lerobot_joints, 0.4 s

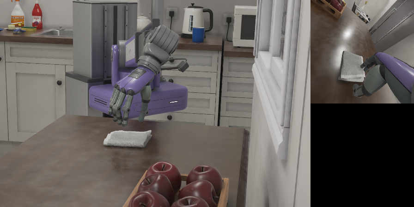R joints 28 102 104 -32 -78 48, 583 -387 949, -6 -7 -100, 22 -97 5, 52, tips 16 14 122, 21 82 123, 4 80 123, -12 80 120, -28 86 105. Torso joints 523. Camera 1642 -1133 1299, -77 60 -23, 61 79 3
{"j1.pos": 28.0, "j2.pos": 102.0, "j3.pos": 104.0, "j4.pos": -32.4, "j5.pos": -77.9, "j6.pos": 48.2, "grip.pos": 56, "thumb_x.pos": 15.5, "thumb_y.pos": 13.6, "thumb_z.pos": 121.9, "index_x.pos": 20.9, "index_y.pos": 81.9, "index_z.pos": 122.9, "middle_x.pos": 4.1, "middle_y.pos": 79.9, "middle_z.pos": 123.0, "ring_x.pos": -12.5, "ring_y.pos": 79.6, "ring_z.pos": 119.6, "little_x.pos": -27.7, "little_y.pos": 86.4, "little_z.pos": 105.1, "t1.pos": 522.8}

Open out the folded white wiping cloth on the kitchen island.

{"j1.pos": 30.2, "j2.pos": 102.0, "j3.pos": 90.0, "j4.pos": -27.9, "j5.pos": -71.6, "j6.pos": 38.6, "grip.pos": 29, "thumb_x.pos": 15.1, "thumb_y.pos": 23.2, "thumb_z.pos": 122.1, "index_x.pos": 20.9, "index_y.pos": 64.4, "index_z.pos": 122.9, "middle_x.pos": 4.1, "middle_y.pos": 65.3, "middle_z.pos": 123.0, "ring_x.pos": -12.5, "ring_y.pos": 65.0, "ring_z.pos": 119.6, "little_x.pos": -27.7, "little_y.pos": 73.5, "little_z.pos": 107.8, "t1.pos": 522.8}
